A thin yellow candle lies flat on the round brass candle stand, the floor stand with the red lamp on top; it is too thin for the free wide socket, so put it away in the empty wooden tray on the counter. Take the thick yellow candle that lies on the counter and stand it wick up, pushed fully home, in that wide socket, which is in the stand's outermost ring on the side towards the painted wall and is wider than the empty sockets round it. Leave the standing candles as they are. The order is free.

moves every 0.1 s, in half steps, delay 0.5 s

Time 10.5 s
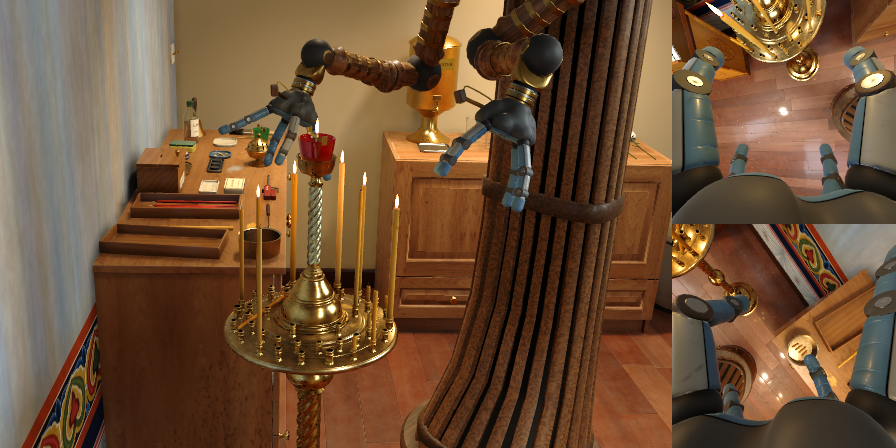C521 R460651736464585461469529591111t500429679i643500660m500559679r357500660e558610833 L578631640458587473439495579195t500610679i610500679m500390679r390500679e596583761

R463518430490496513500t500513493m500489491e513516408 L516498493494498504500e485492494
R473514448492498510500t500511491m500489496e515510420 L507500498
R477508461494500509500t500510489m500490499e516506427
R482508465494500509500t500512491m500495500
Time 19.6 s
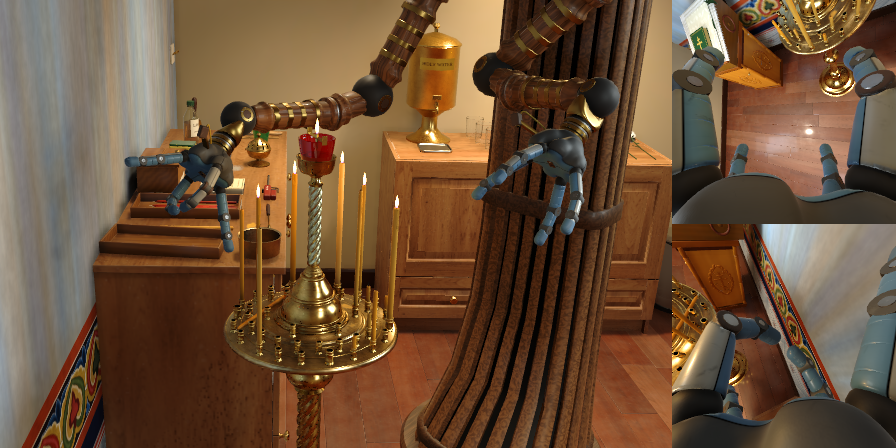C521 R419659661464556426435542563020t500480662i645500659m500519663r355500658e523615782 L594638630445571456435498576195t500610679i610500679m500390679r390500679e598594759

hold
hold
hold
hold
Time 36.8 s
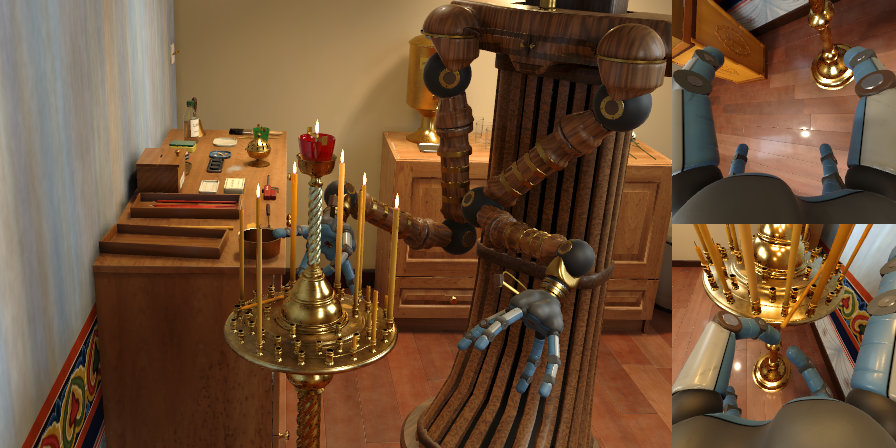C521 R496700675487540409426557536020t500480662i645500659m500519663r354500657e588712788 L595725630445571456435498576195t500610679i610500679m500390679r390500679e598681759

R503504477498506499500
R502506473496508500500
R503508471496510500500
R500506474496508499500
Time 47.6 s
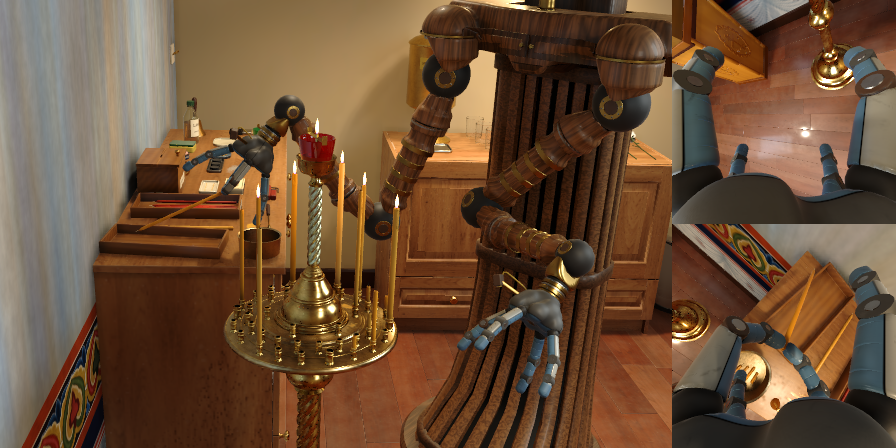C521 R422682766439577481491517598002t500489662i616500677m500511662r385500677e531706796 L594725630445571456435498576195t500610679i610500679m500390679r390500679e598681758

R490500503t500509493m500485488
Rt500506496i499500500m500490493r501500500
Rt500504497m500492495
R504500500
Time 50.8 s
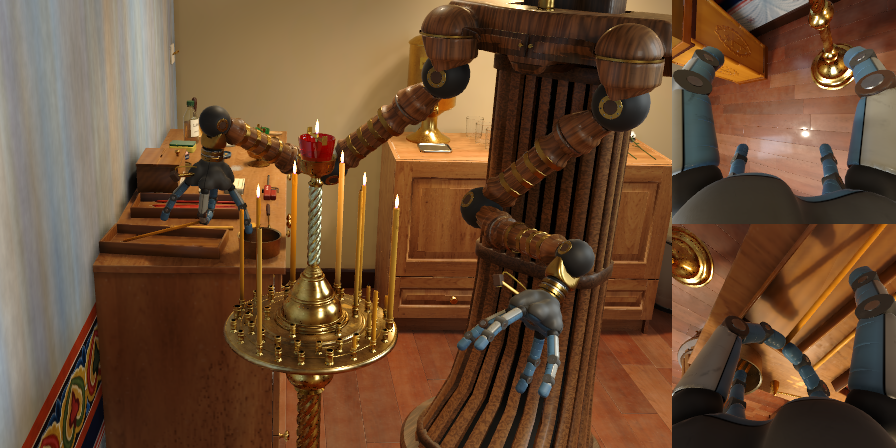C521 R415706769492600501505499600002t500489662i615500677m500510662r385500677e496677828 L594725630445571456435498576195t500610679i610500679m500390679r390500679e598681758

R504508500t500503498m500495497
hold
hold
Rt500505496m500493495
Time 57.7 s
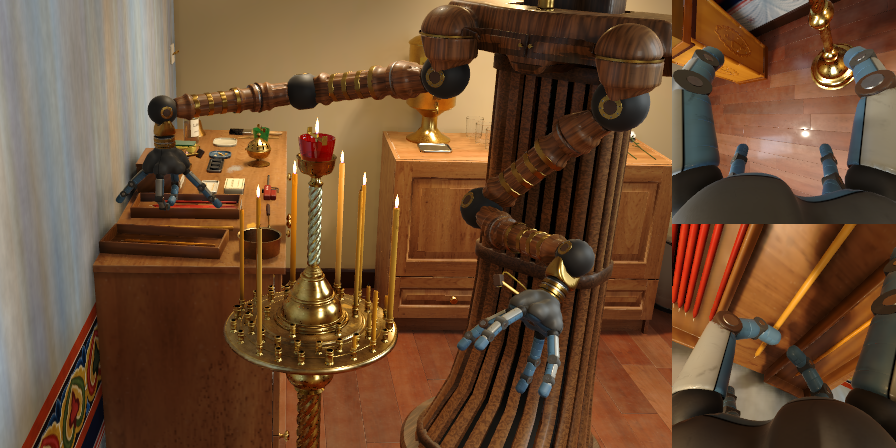C521 R381709804503600499495499400019t500480663i646500658m500519662r354500657e475628843 L594725630445571456435498576195t500610679i610500679m500390679r390500679e598682758

hold
hold
hold
hold
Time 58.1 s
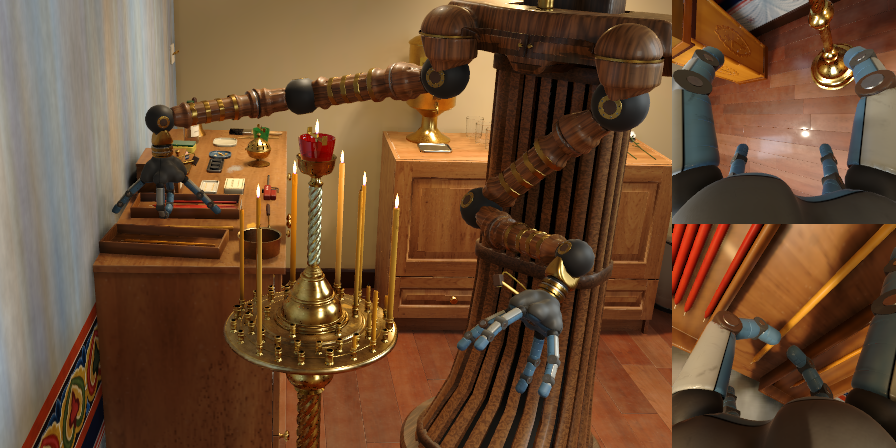C521 R379713805503600500503500400019t500480663i646500658m500519662r354500657e474629842 L594725630445571456435498576195t500610679i610500679m500390679r390500679e598682758

hold
R504494500
hold
R502496501
hold
R503500499
R504506500
R504514501500498500500
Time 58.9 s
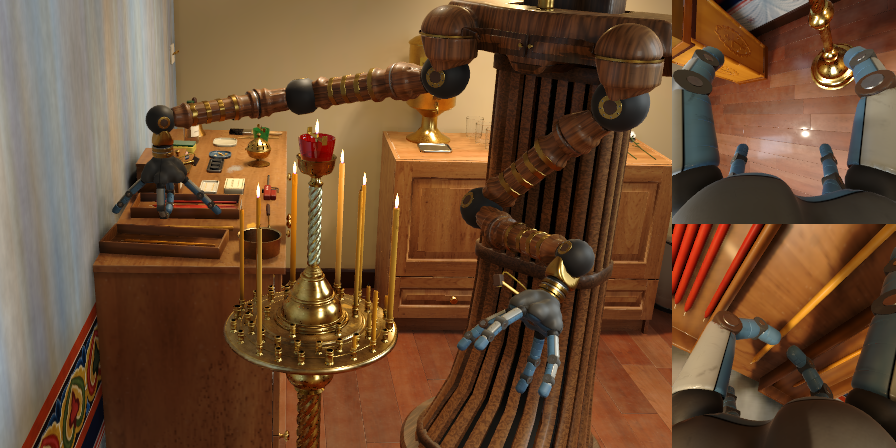C521 R379713805503600500503500400019t500480663i646500658m500519662r354500657e475629842 L594725630445571456435498576195t500610679i610500679m500390679r390500679e598682758

R504524501
R504528501499498502500
R504526501499498502500e497508490
R503520503
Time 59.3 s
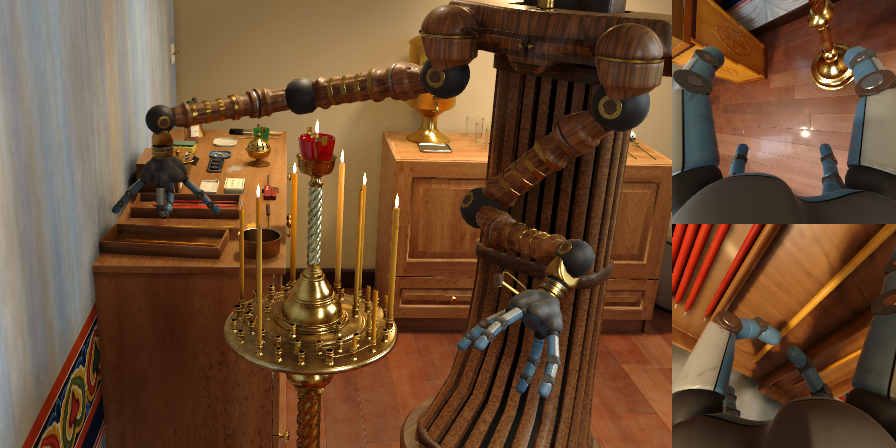C521 R379714805503600500503500400019t500480663i646500658m500519662r354500657e475629842 L594725630445571456435498576195t500610679i610500679m500390679r390500679e598682758

R504514501
R504512501
R504514501m500501501
R503512499502502501500
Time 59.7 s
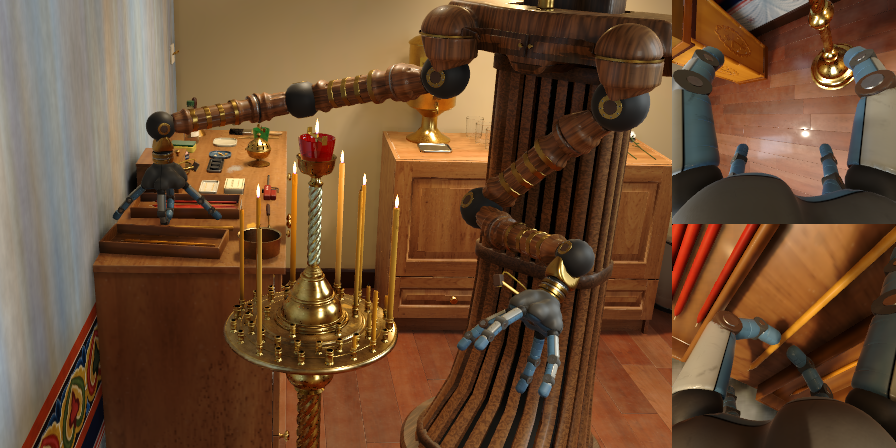C521 R379719805503600500504500400019t500480663i646500658m500519662r354500657e475632841 L594725630445571456435498576195t500610679i610500679m500390679r390500679e598682758

R503508497i500500499m500502502
R503508497
Ri499500501
R503506497502500501500t500500501i501500500m499502502
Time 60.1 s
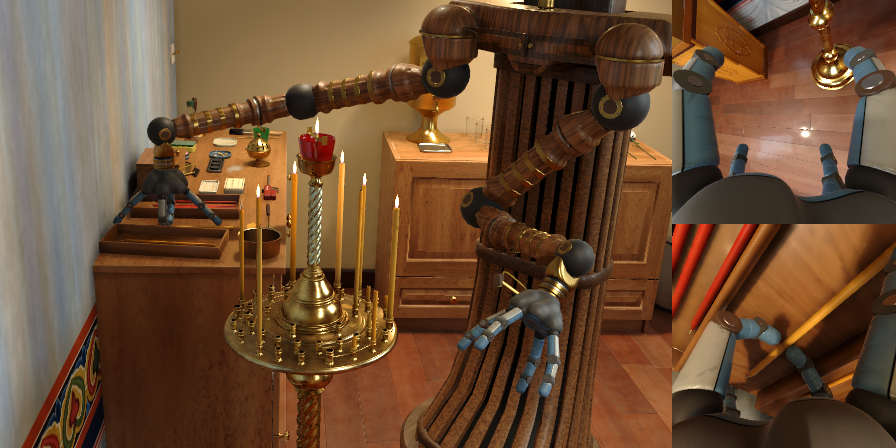C521 R379723806502600499504499400018t500480663i646500658m500518662r354500657e475633840 L595725630445571456436498576195t500610679i610500679m500390679r390500679e598681758

Ri500500501m499503502
Ri497500503
R503504499
R504502501t500499502
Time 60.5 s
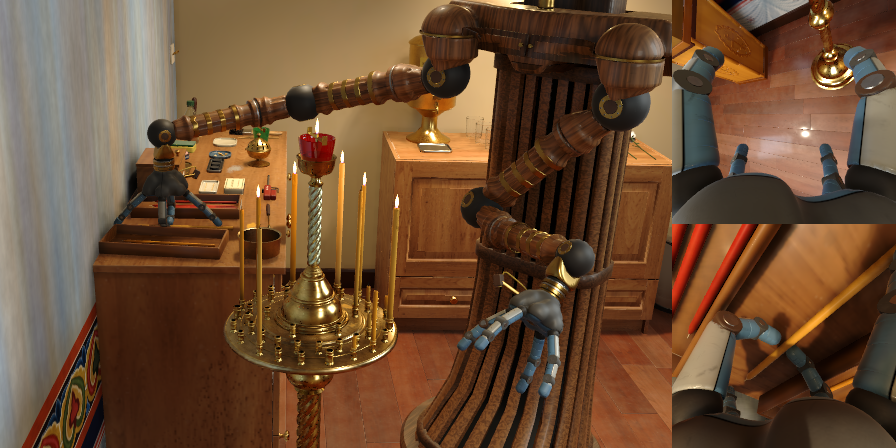C521 R379724806503600499504499400018t500481662i647500656m500518662r354500657e475634840 L595725630445571456435498576195t500610679i610500679m500390679r390500679e598681758

R504500501t500504501i498500502m499496501
hold
Rt500505500m500495500
Rt500505500i499500501m500495500
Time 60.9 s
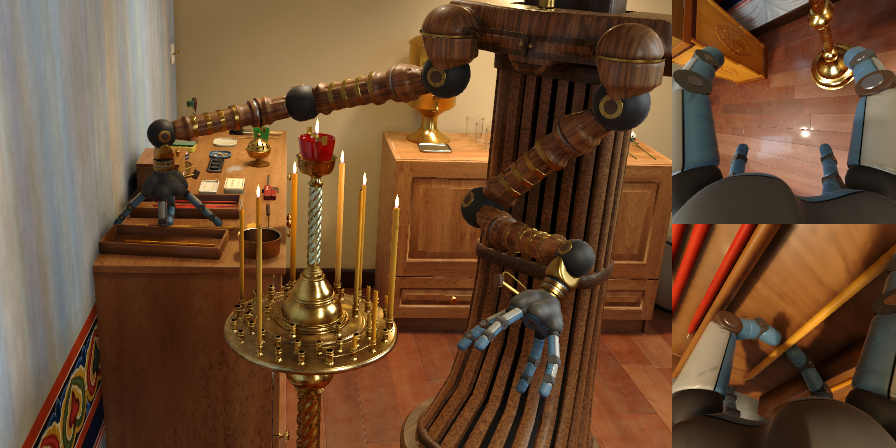C521 R379724806503600499504499400017t500481662i648500656m501518662r354500657e475634840 L595725630445571456435498576195t500610679i610500679m500390679r390500679e598681758

Rm500500501
Rt500500499i498500502m500498498r501500501
Rt500501497i494500505m500495496r504500504
Rt500501498i491500508r507500506
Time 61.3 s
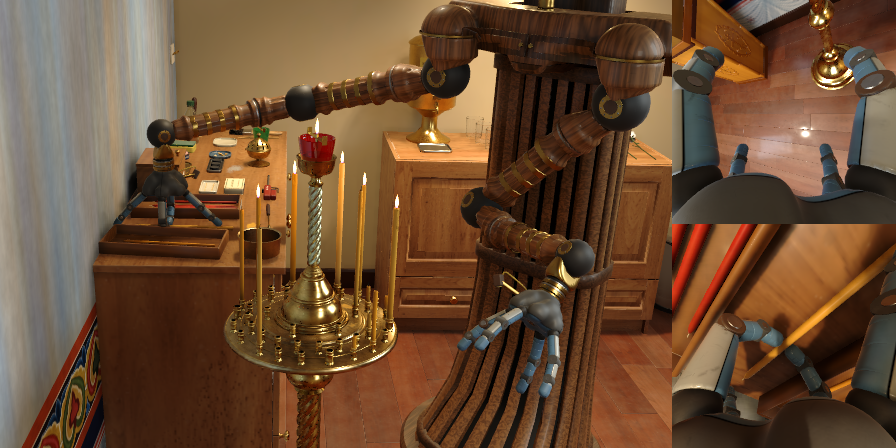C521 R379724806503600499504499400009t500486662i647500656m500515663r354500657e475634840 L595725630445571456435498576195t500610679i610500679m500390679r390500679e598681758

Rt500502499r508500506
Ri492500507r508500506
Ri490500508m500496498r508500506
Ri489500509r508500506
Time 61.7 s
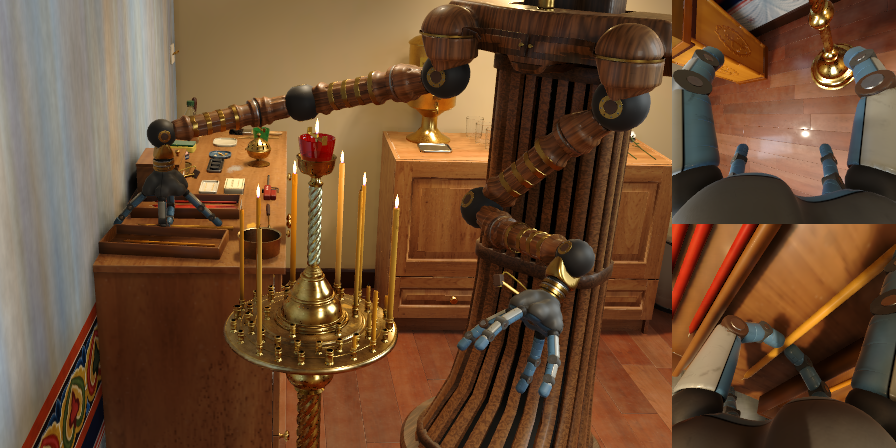C521 R379724806503600500504499400007t500487662i647500657m500514662r355500658e475634840 L595725630445571456435498576195t500610679i610500679m500390679r390500679e598681758

Ri488500510
R501504503t500502498r508500506
R501502503
R504498501r508500506
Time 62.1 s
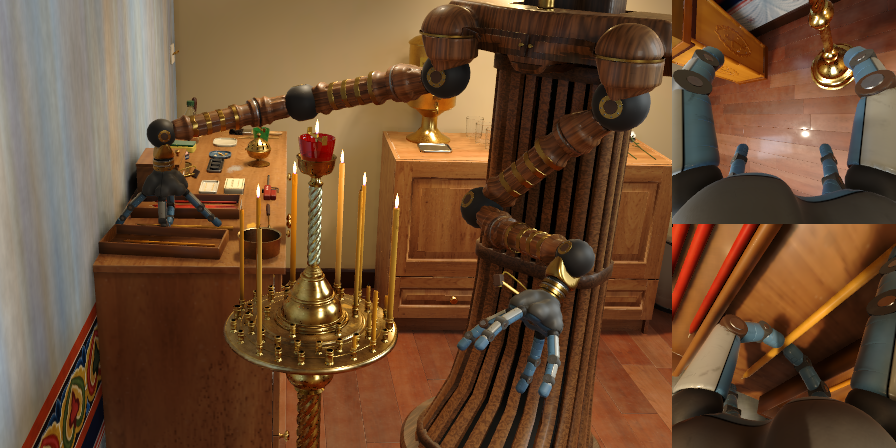C521 R379723806503600500504500400005t500487662i644500659m500512662r359500661e475633840 L595725630445571456435498576195t500610679i610500679m500390679r390500679e598681758

R504492500r508500506
R504484500r508500506
R506476502501500503500r508500505
R506470500t500502499r508500505
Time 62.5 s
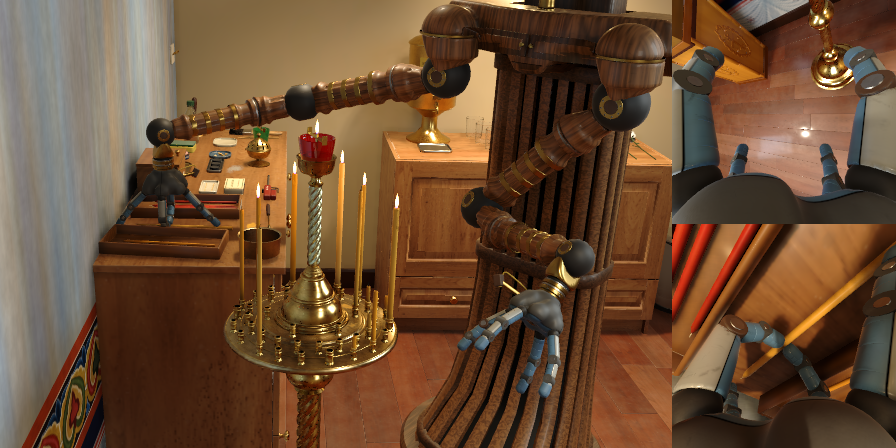C521 R379723806504600500504500400005t500488662i641500662m499512662r361500663e474633839 L595725630445571456435498576195t500610679i610500679m500390679r390500679e598681758

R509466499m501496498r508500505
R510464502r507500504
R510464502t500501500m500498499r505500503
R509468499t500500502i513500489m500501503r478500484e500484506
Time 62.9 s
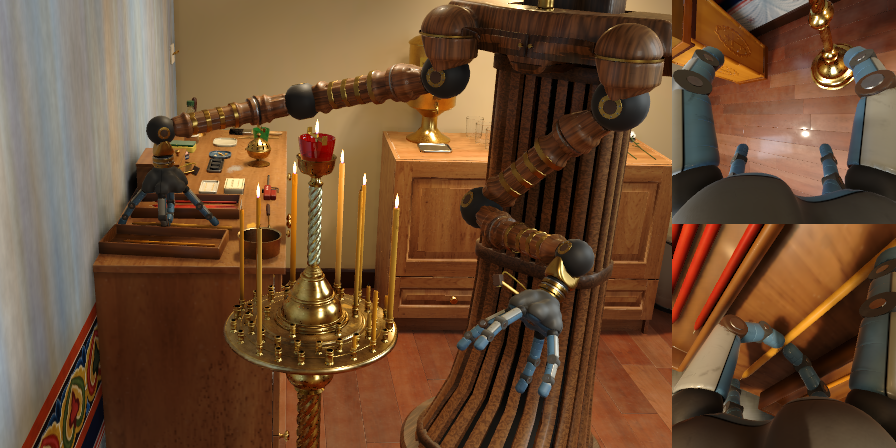C521 R380720807503600500504500400005t500488662i635500667m499512662r369500669e475632841 L594725630445571456435498576195t500610679i610500679m500390679r390500679e598681758

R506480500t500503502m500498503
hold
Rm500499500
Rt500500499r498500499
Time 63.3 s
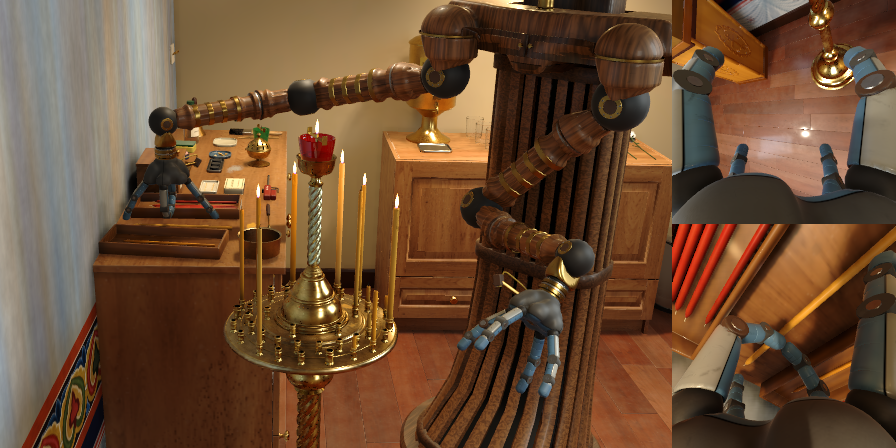C521 R381713807502600500504500400000t500490661i633500669m500509660r377500674e476629845 L595725630445571456435498576195t500610679i610500679m500390679r390500679e598681758

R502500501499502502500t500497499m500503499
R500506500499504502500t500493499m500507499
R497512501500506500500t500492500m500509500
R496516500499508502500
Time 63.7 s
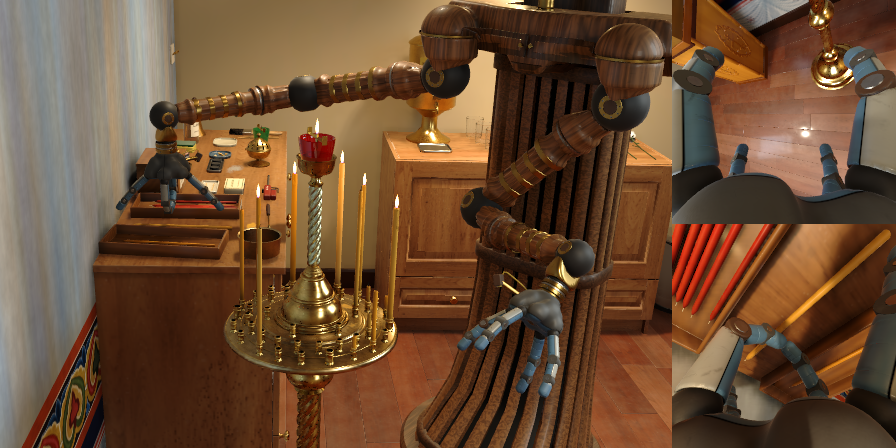C521 R381711807502600500504500400000t500491663i645500658m500508664r355500658e476628846 L595725630445571456435498576195t500610679i610500679m500390679r390500679e598682758

R496518500499510502500t500497501
R496518500499510502500
R496518500499510502500t500499500
R497516501501508503500
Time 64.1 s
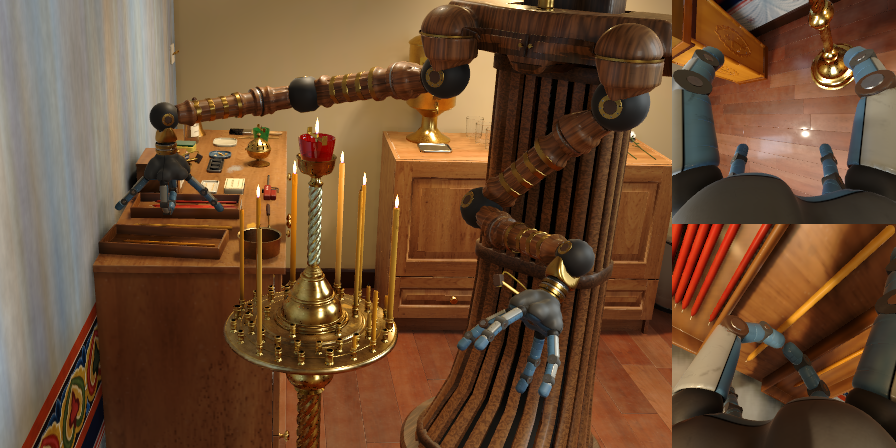C521 R381713807502600500501500400010t500485662i645500658m500514662r354500658e476629845 L595725630445571456435498576195t500610679i610500679m500390679r390500679e598682758

R497510501501506503500
R500506500499504502500
Rr501500501
R502498501
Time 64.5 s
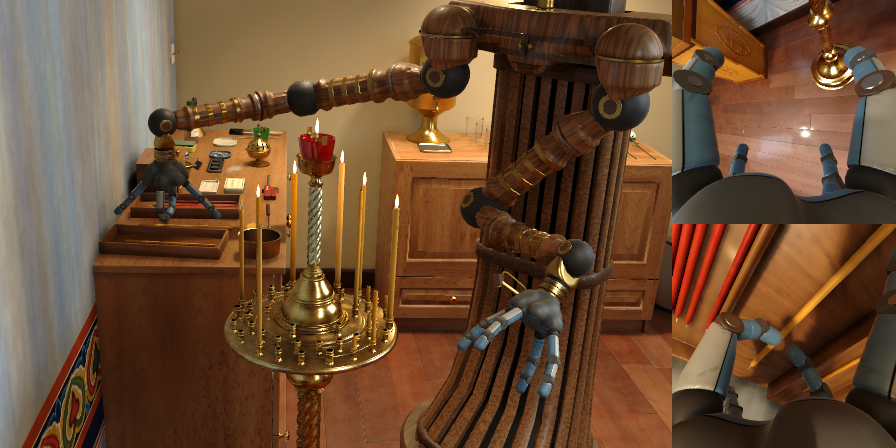C521 R379717807501600499493499400016t500482663i645500658m500518663r354500658e476631843 L594725630445571456435498576195t500610679i610500679m500390679r390500679e598682758

Rr499500499
hold
hold
R504500500
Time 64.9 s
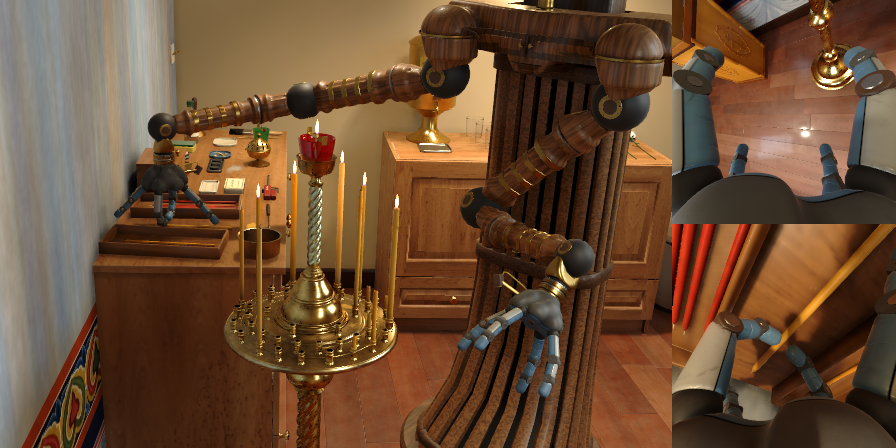C521 R378719807500600499490499400017t500482663i645500658m500518663r355500658e476633842 L595725630445571456435498576195t500610679i610500679m500390679r390500679e598682758

R504502500
R502506501
R502508501
R503508499
R503508499
R503506499
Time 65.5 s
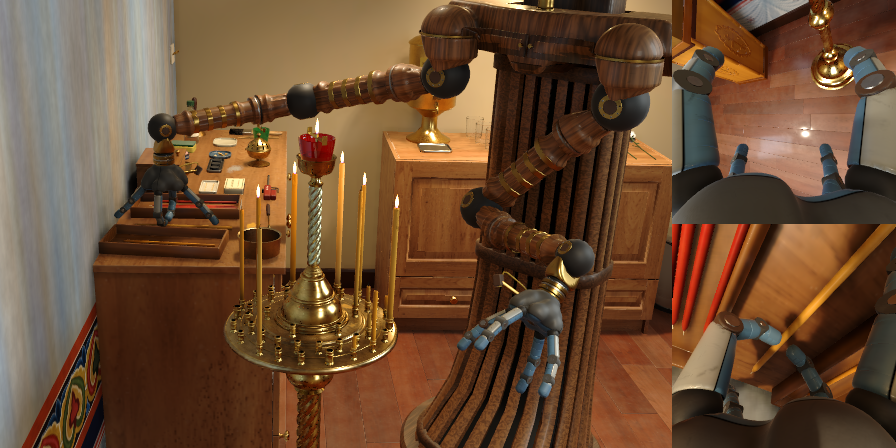C521 R378720807500600499490499400017t500482663i645500658m500518663r355500659e476633842 L594725630445571456435498576195t500610679i610500679m500390679r390500679e598682758

R503504499
hold
hold
Rr498499497
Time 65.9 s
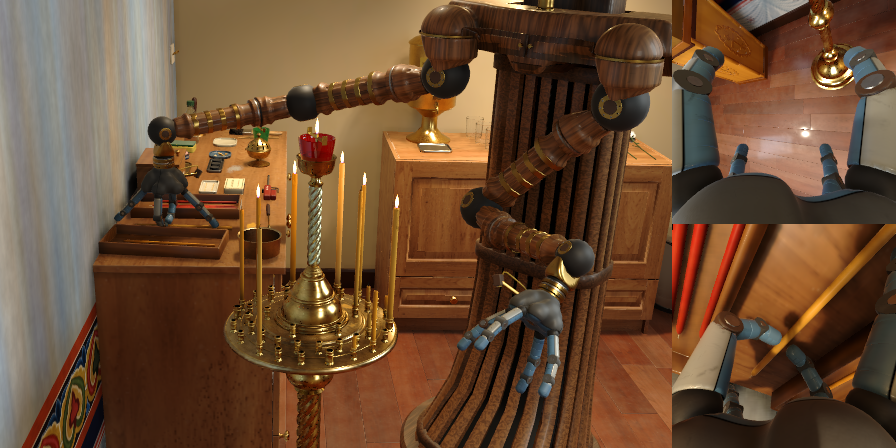C521 R378722807500600499490499400017t500482663i645500658m500518663r356500659e476634841 L594725630445571456435498576195t500610679i610500679m500390679r390500679e598682758

hold
Rr496500496
Rr497500497
Rt500503500m500497500
Rt500505500m500495500r497500497
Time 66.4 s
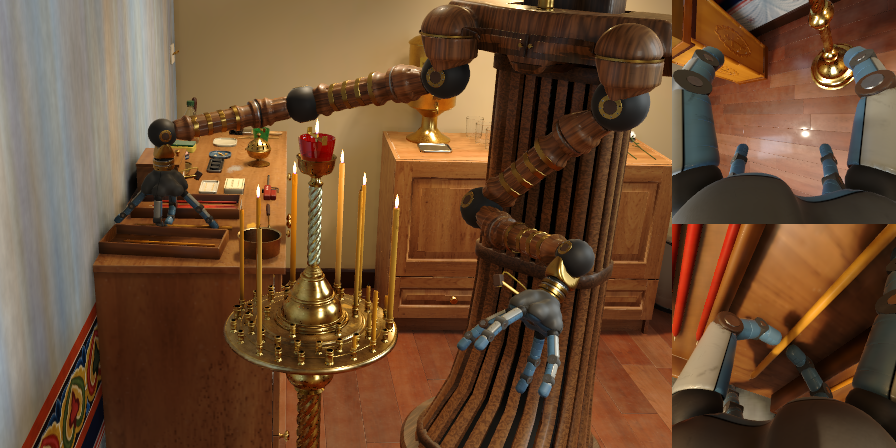C521 R378723807500600499490499400017t500482663i645500658m500518663r356500659e476635841 L594725630445571456435498576195t500610679i610500679m500390679r390500679e598682758

Rt500505500m500495500
Rt500505500m500494500
Rt500501500m500499499
Rt500501498i497500503m500497497r498500498
Ri494500505r500500499
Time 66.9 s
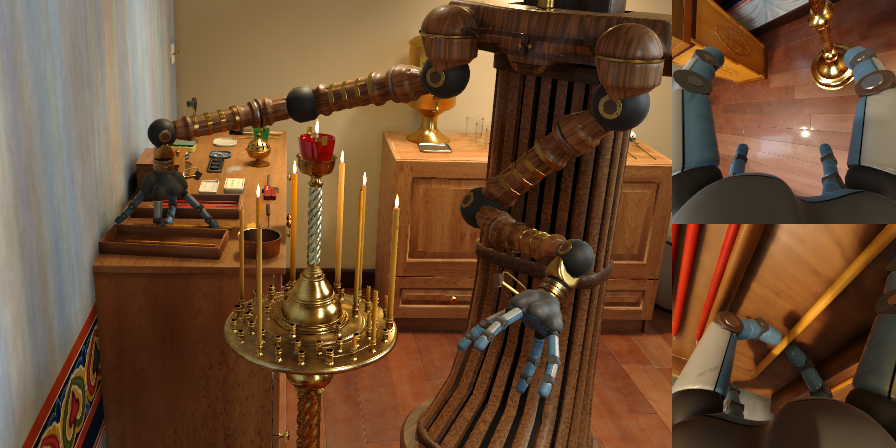C521 R378723807500600499490499400014t500483663i645500658m500517663r358500661e476635841 L594725630445571456435498576195t500610679i610500679m500390679r390500679e598682758

Rt500503498i492500506m500496498r501500500
hold
Ri495500504r499500499
hold
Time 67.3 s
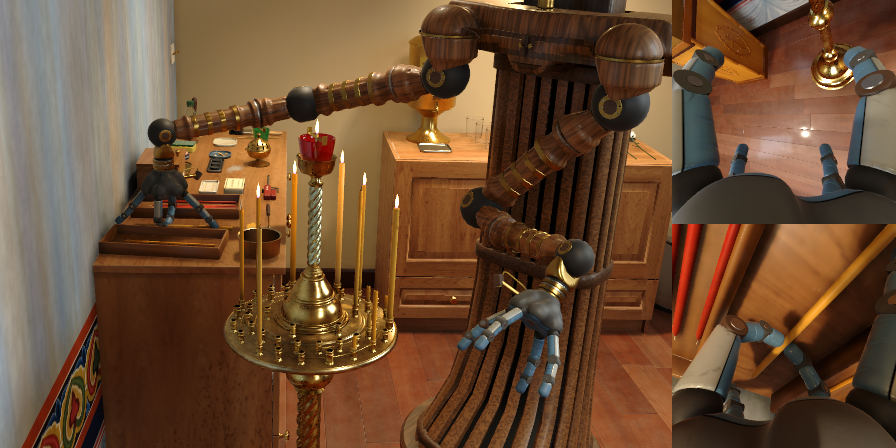C521 R378723807500600499490499400008t500487664i645500658m500514664r358500661e476635841 L595725630445571456435498576195t500610679i610500679m500390679r390500679e598682758

hold
R502500501
R502502501
hold
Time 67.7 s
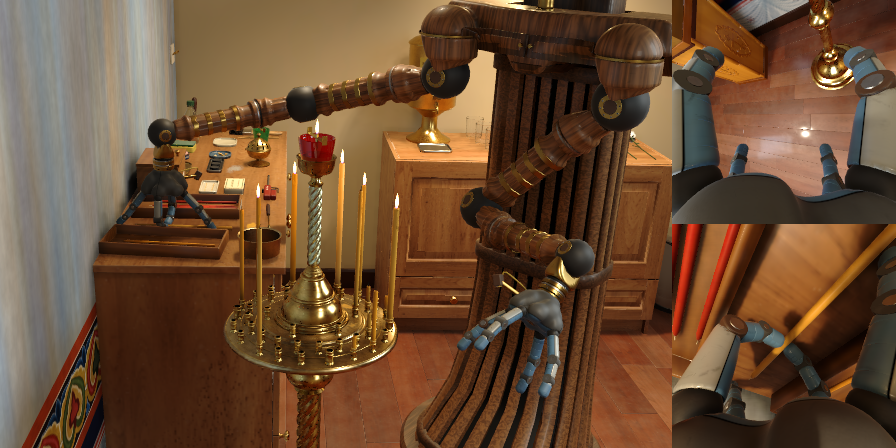C521 R378723807500600499490499400006t500487663i637500664m500513663r363500665e476635841 L594725630445571456435498576195t500610679i610500679m500390679r390500679e598682758

R504502500
hold
hold
Ri497500502r498500498
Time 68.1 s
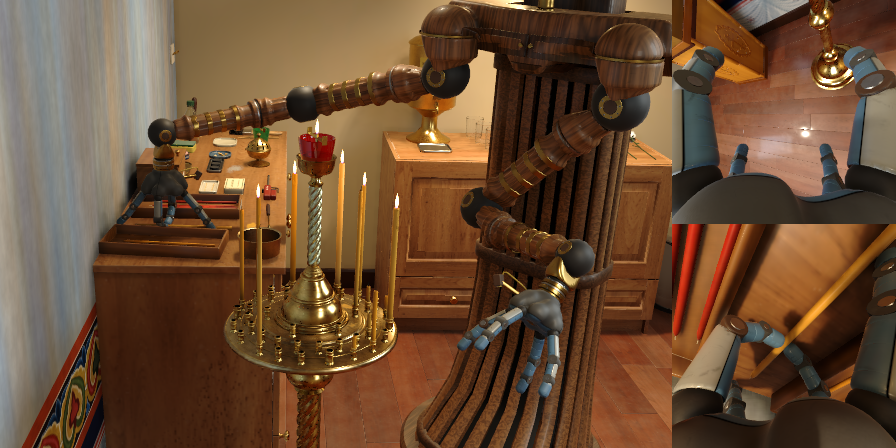C521 R378723807500600499490499400006t500487663i637500665m500513663r363500665e476635841 L595725630445571456435498576195t500610679i610500679m500390679r390500679e598682758

R504498500i496500503m500496497r498500499
R504494501
R502490501i496500503r499500499
R502486501
R504484500i498500501r501500501
R504482500r503500502
R504480500r502500501e494488498
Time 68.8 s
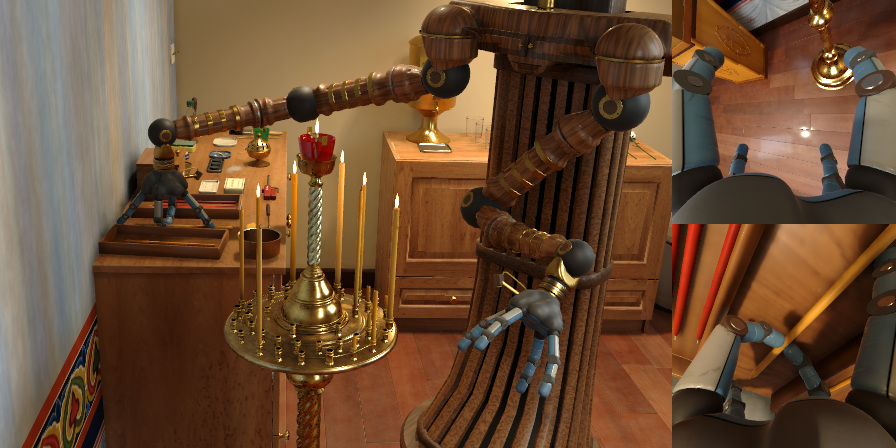C521 R378723807500600499490499400005t500487663i635500666m500513663r362500664e476635841 L594725630445571456435498576195t500610679i610500679m500390679r390500679e598682758

R504480501e497486501
R506480502m499497499r502500501
R506480500r504500503
R504480500
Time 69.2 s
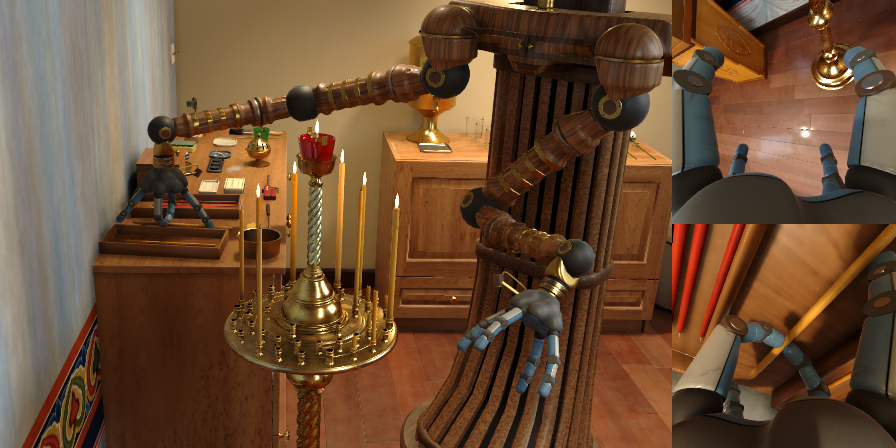C521 R378720806500600499490499400005t500487663i632500669m500512663r363500665e476634842 L594725630445571456435498576195t500610679i610500679m500390679r390500679e598682758

R504484500
R504488500
hold
hold
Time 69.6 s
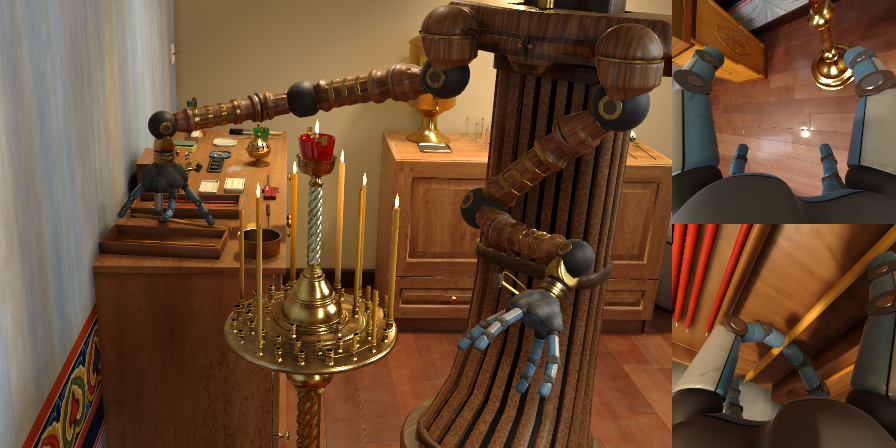C521 R378717807500600499490499400005t500487663i632500668m500512663r366500667e476631843 L594725630445571456435498576195t500610679i610500679m500390679r390500679e598682758

hold
R504492500
R504486500m501498498r499500499
R506478500
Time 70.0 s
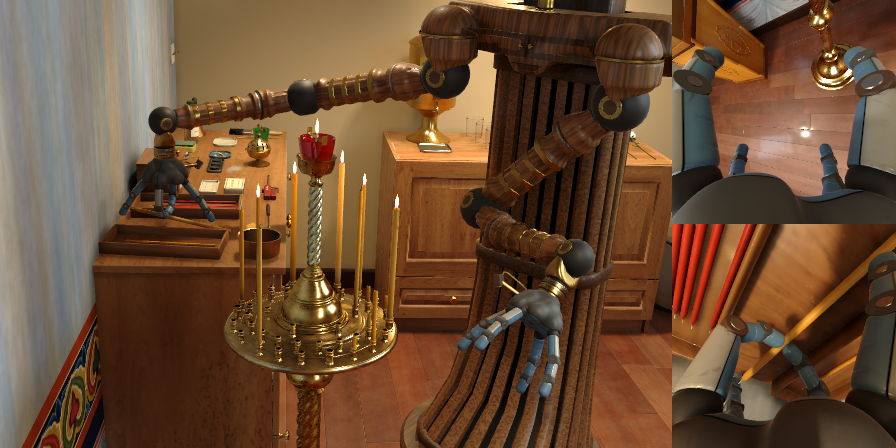C521 R379715807500600499490499400005t500488663i632500668m499512663r368500669e476630844 L594725630445571456435498576195t500610679i610500679m500390679r390500679e598682758

R511474500i502500499r498500498
R511470500
R511470500i502500499r498500499
R513470501i501500499r498500499
R515470500
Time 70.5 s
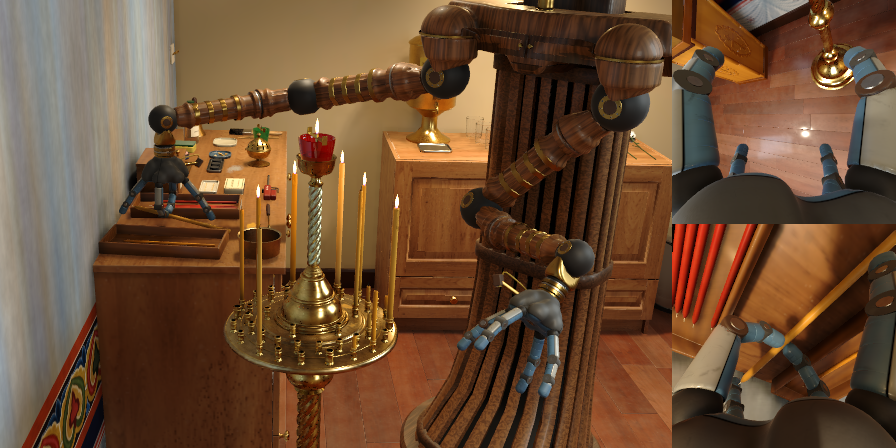C521 R379712807500600499490499400005t500488663i632500668m500512663r368500668e476629845 L594725630445571456435498576195t500610679i610500679m500390679r390500679e598682758

R515470500e503484510
R515470500
R516470498
R519472497
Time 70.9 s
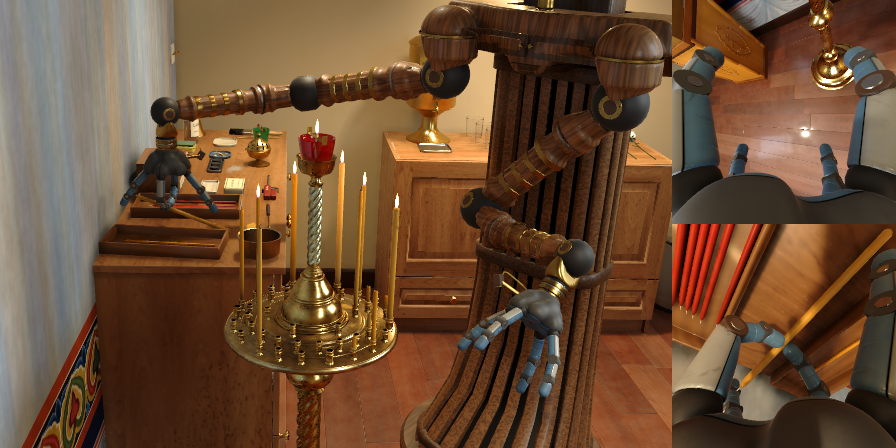C521 R381707806500600499490499400005t500488663i634500667m500512663r365500667e477627848 L594725630445571456435498576195t500610679i610500679m500390679r390500679e598682758

R518472498
R517472500m500498499
R520474499
R520474499r499500499
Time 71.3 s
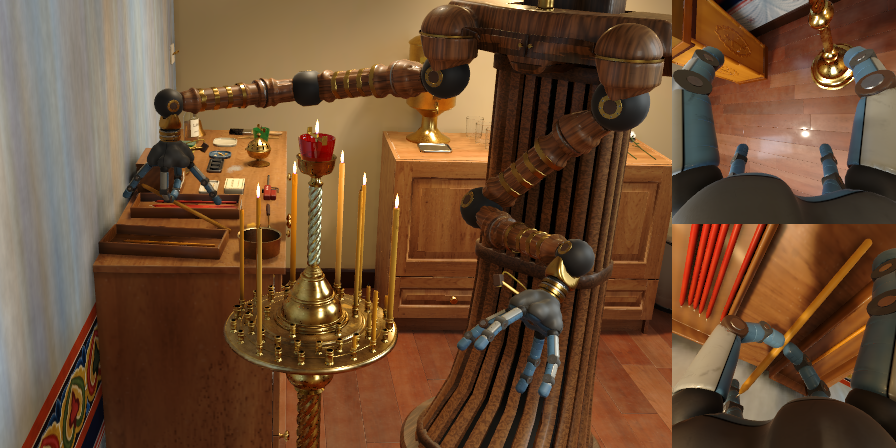C521 R384701806500600499490499400005t500488663i635500666m500512663r365500667e479624851 L595725630445571456435498576195t500610679i610500679m500390679r390500679e598682758

R520474499t500501499i501500499
R520476499
R518482498
R512488498
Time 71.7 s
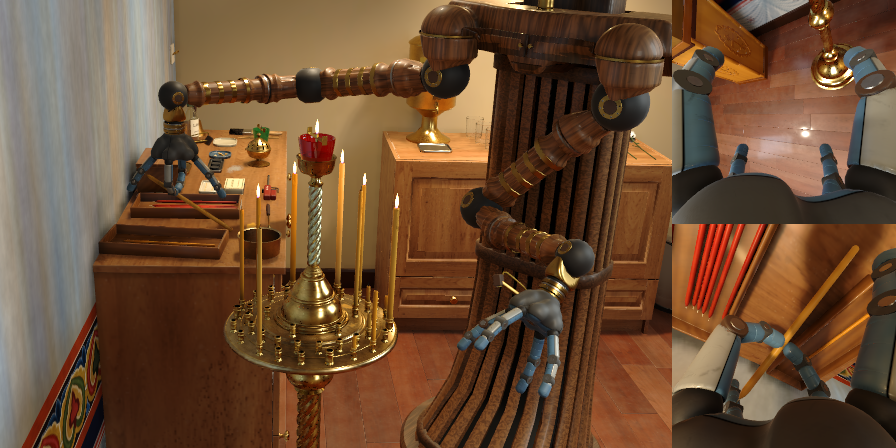C521 R387695806500600499490499400005t500488663i635500666m500512663r365500666e480623855 L594725630445571456435498576195t500610679i610500679m500390679r390500679e598682758

R506492500
R504496500
hold
hold
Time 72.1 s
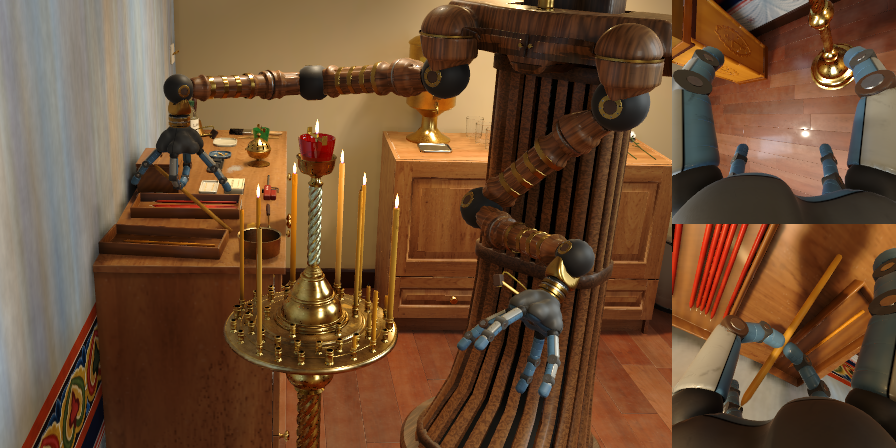C521 R391691805500600499490499400005t500488662i635500666m500512663r364500666e482621858 L595725630445571456435498576195t500610679i610500679m500390679r390500679e598682758

R506494500e498494499
R511490500e499492502
R518482498
R522478498
R526476500
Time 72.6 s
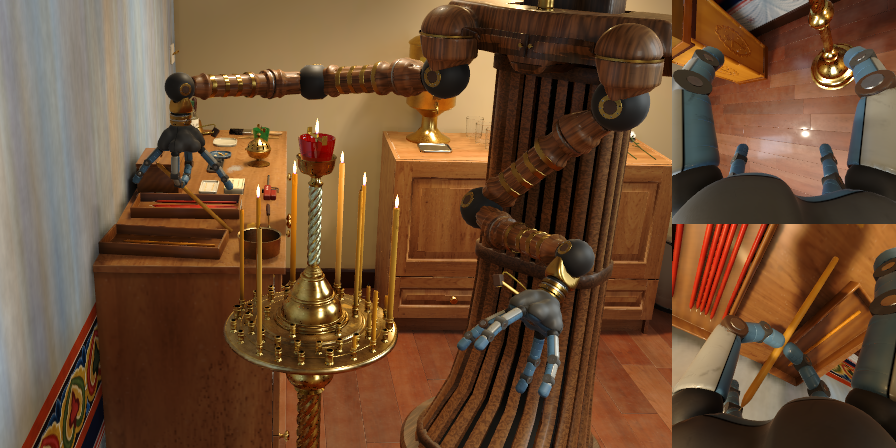C521 R391690805500600499490499400005t500488662i636500665m500512663r364500666e482621858 L594725630445571456435498576195t500610679i610500679m500390679r390500679e598682758

R529476498
R529478498
R529480498
R529480497
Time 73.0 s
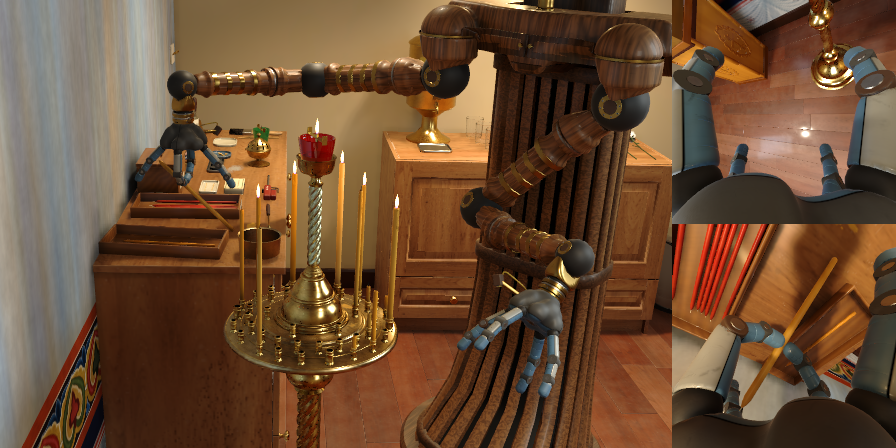C521 R394688805500600499490499400005t500488662i636500665m500512663r364500666e484620860 L594725630445571456435498576195t500610679i610500679m500390679r390500679e598682758

R529480498
R529482498
R529484497e510492513
R522488498
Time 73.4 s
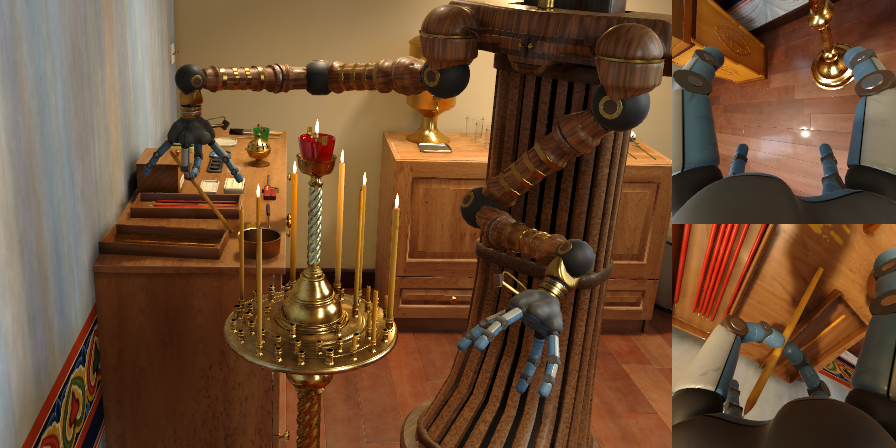C521 R400683805500600499490499400005t500488662i636500665m500512663r364500666e486619864 L595725630445571456435498576195t500610679i610500679m500390679r390500679e598682758

R515490500
R509494499
hold
hold
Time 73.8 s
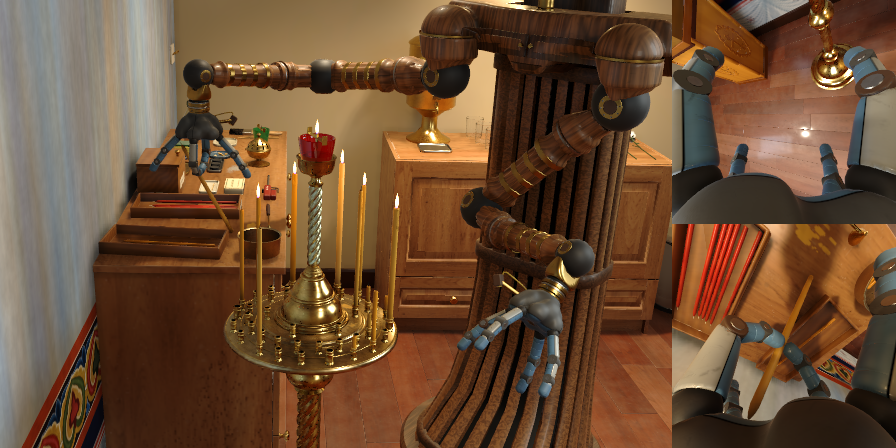C521 R406680804500600499490499400005t500488662i636500665m500512663r364500666e489618867 L594725630445571456435498576195t500610679i610500679m500390679r390500679e598682758

Rt500503498i499500501m500495496r501500501
Rt500504498i494500504m500493495r507500505
Ri492500505r508500505
Rt500504497i492500505r508500505
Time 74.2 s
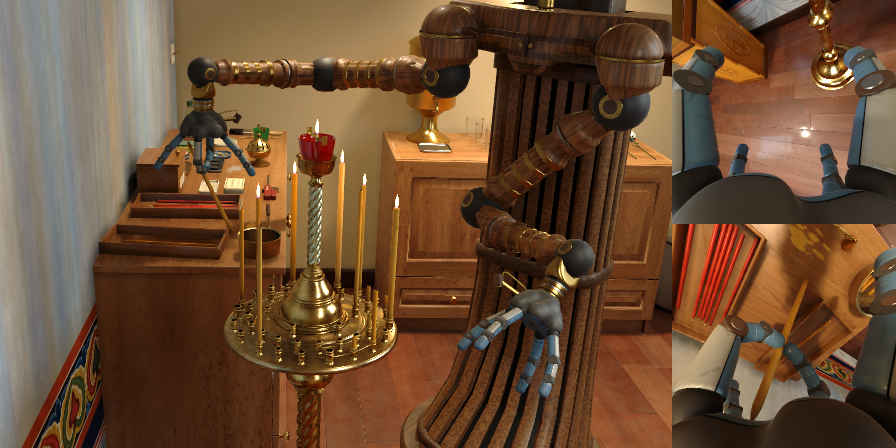C521 R407679804500600499490499400005t500488662i636500665m500512663r364500666e490617868 L594725630445571456435498576195t500610679i610500679m500390679r390500679e598681758

R504492500i492500505r508500505
R504484500i492500505r509500505
R502472501i491500504m499492494r508500504
R502460501t500505497i493500503
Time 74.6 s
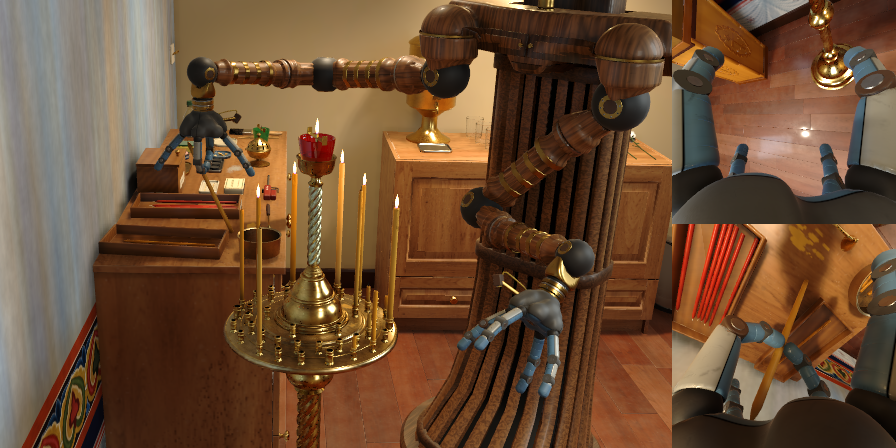C521 R407679804500600499490499400004t500488663i631500669m500512663r370500669e490617868 L594725630445571456435498576195t500610679i610500679m500390679r390500679e598681758

R504448500i495500502r505500502
R506442496t500505496m500491493
R507444483499496502500e491470494
R508452469497492501500
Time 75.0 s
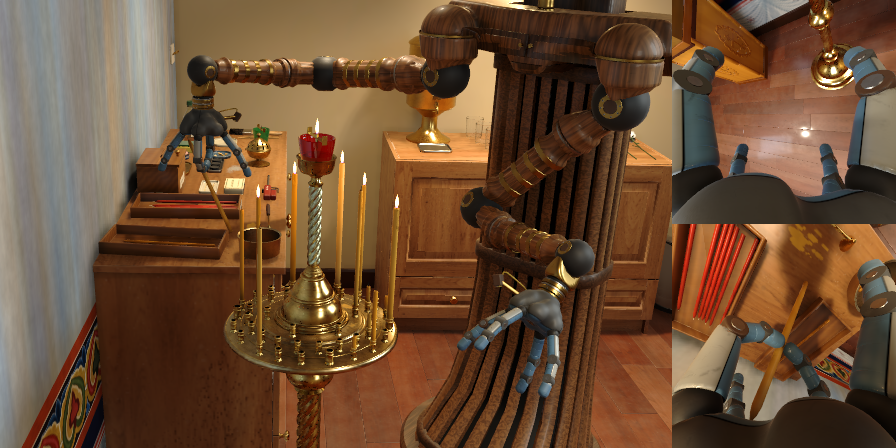C521 R407676804500600499490499400004t500488663i621500675m500512663r380500675e489616868 L594725630445571456435498576195t500610679i610500679m500390679r390500679e598681758

R511460446496488500500t500506496m500490493
R513470428496484500500
R516478410493480502500t500506495e471494465
R517482402493478502500m500489492
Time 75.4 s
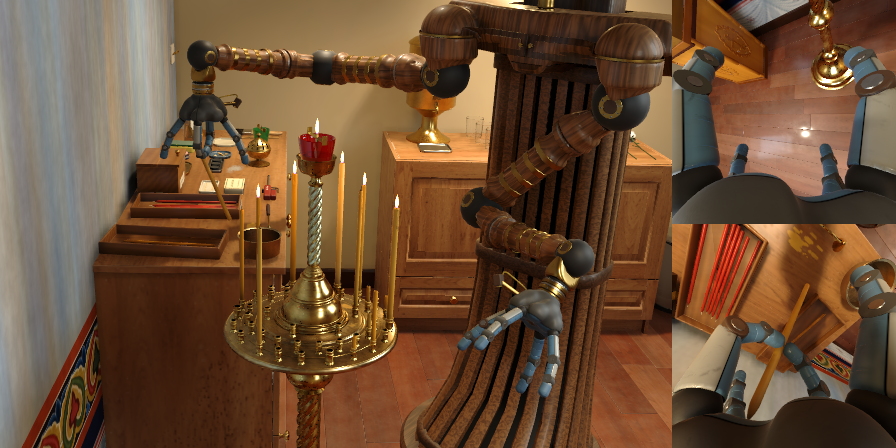C521 R408665802499600499491499400004t500488663i616500676m500512663r384500677e488610868 L595725630445571456435498576195t500610679i610500679m500390679r390500679e598682758

R520484396493476502500
R520486394491476501500t500507495m499488491
R520486396490476503500t500507494e467502448
R520484396490476503500t500508494m500487490e470500450
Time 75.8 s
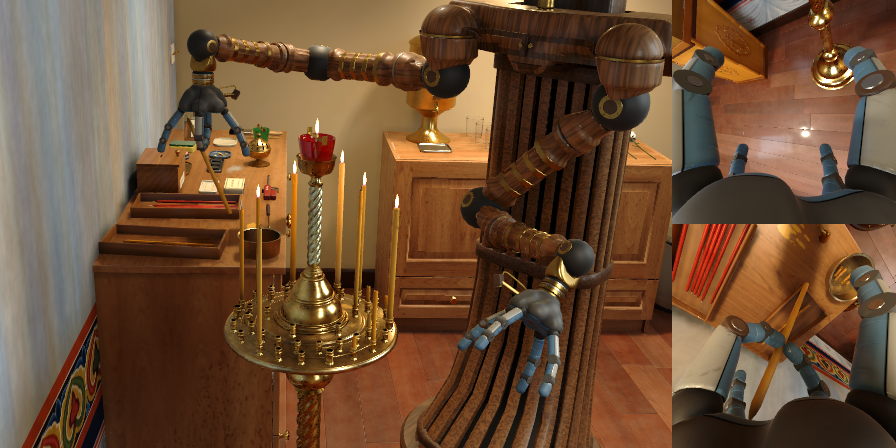C521 R410659787499600495503495400004t500488663i616500676m500512663r384500677e483608862 L594725630445571456435498576195t500610679i610500679m500390679r390500679e598682758

R521484397490476503500t500508493m500486489e470502445
R520486396491476501500e469504438
R520486396491476501500t500509493m499485488e467504431
R520486396492476503500e471502433
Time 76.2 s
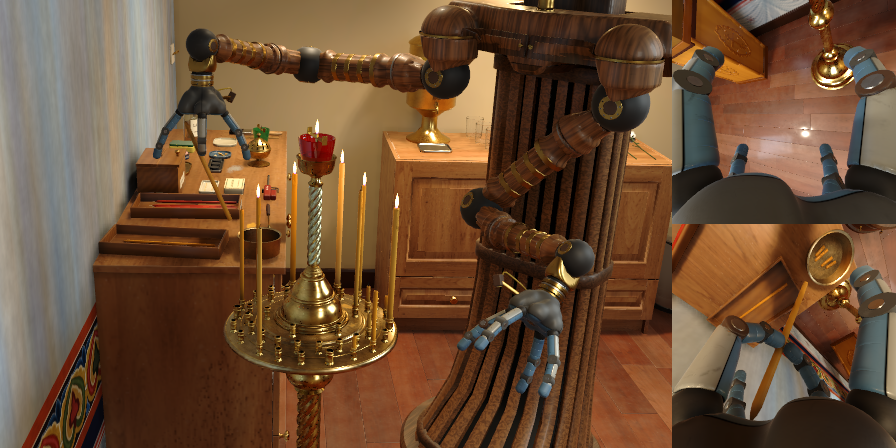C521 R413656764499599490521490403004t500488663i616500676m500512663r384500677e476608852 L594725630445571456435498576195t500610679i610500679m500390679r390500679e598682758

R520484396492476503500e473498431
R520484396490476503500e475498428
R520484396490478503500
R520486396490478503500
